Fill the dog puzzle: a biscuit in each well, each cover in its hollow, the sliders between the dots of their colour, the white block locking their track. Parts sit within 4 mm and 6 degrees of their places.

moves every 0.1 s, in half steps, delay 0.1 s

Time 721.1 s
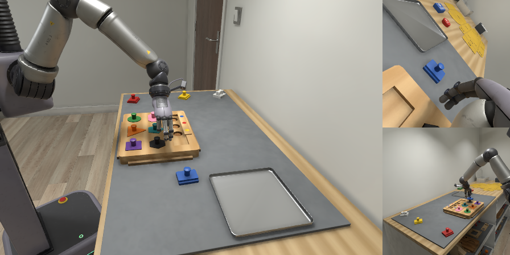C529 R482590404501600500518500402041t513512605i520566605m505566605r491533555e415500425

R551498408498542501500e557550461
R549500409498544501500e558558460
R548504411500542500500e557566461
R541508422500542500500e552570466
R535512437499536498500e546568471
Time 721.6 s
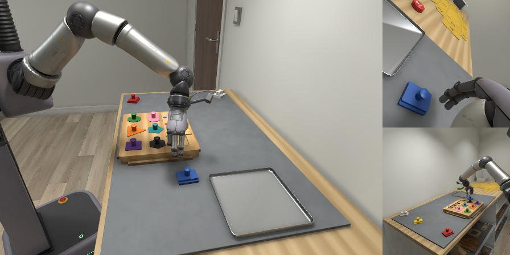C529 R493590383500600500485500401041t513512605i520566605m505566605r491533555e427511416

R522516457499526498500
R512518476499516498500
R503512489
hold
hold
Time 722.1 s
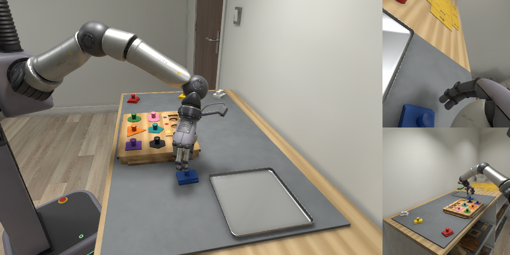C529 R497594375500600500469500405041t513512605i520566605m505566605r491533555e434522412

hold
hold
hold
R499498503
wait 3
R498510501t500509500i500492500m500491500
R498522501t500513500i500488500m500488500
R500532500t500512500i500488500m500487500
R500530500t500502499i500499499m500498499
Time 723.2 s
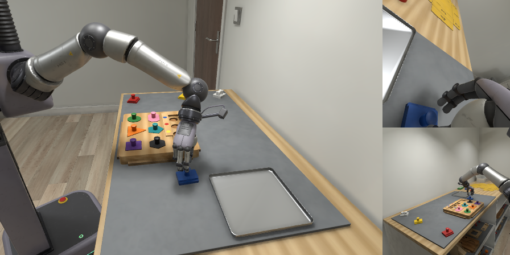C529 R498597375500600500470500405023t513521605i520557605m505557606r491533555e435523412

R498526501t500505498i500497499m500497498r500501499
R498520501500500500500t500500499i500499500m500499500r501500500
R498514501t500504499i500496500m500496500r500500499
R498508501t500503500r500500498
R498504501
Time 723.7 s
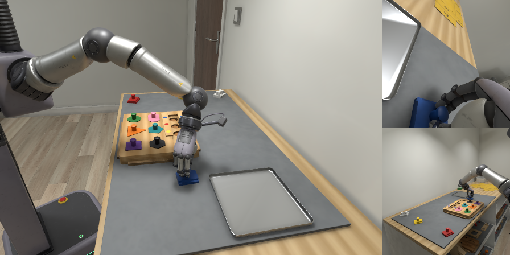C529 R498602375500600500469500405014t513526603i520553605m505552605r492534554e437526413

Rt500502500r500500498
Rt500503500i499498500m500498500r500500498
R498498501r500500498
R498492501r500501498
R498484501t500504499i500497499m500497499
R498468501r500501499
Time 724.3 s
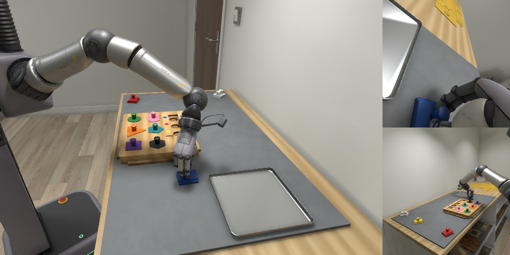C529 R498602375500600500469500405011t513527604i519552605m505551605r491534551e437526413

R498452501
R498438501
R498432501
R497438499
R498450501e489486492
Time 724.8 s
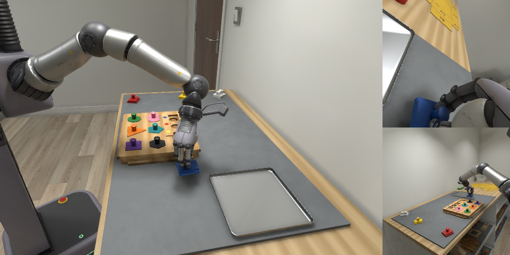C529 R498592375500600500469500405010t513527604i520551605m506550605r491535550e434522413

R498470501
hold
hold
hold
B500501500
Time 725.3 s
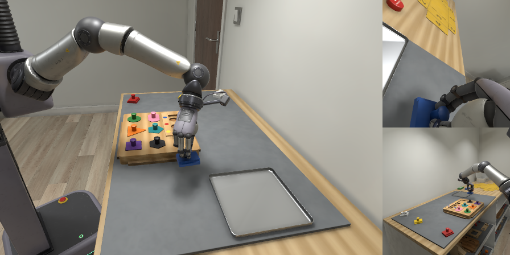C529 R498586375500600500469500405010t513527604i520551605m506550605r491535550e433520412

B498509500
B494523500
B489538500
B487548500
B486553500
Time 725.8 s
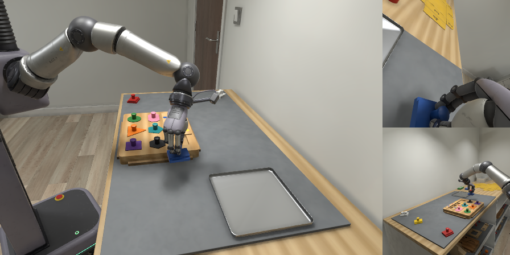C529 R488586381500600500469500405010t513527604i520551605m506550605r491535550e425519417

B486551500
B488543501
B492531501
B496515500
hold
